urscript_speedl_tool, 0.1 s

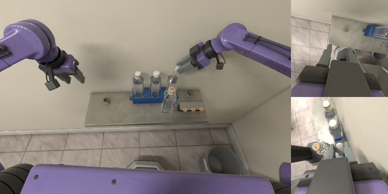R 158 441 427, -64 77 9, 14 0 99, 29. L -275 404 329, 0 98 21, 100 0 4, 44. Base. Head 3 59. Camera 706, 0 85 52, 100 0 0

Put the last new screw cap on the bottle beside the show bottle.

speedl(in_tool([-0.027, 0.002, 0.047, 0.00, 0.00, 0.00]), a=5) # right
rq_move(253) # right
speedl(in_tool([0.000, 0.000, 0.000, 0.00, 0.00, 0.00]), a=5) # left
rq_move(134) # left
set_base([0.000, 0.000, 0.00])
set_head([0.00, 0.00])
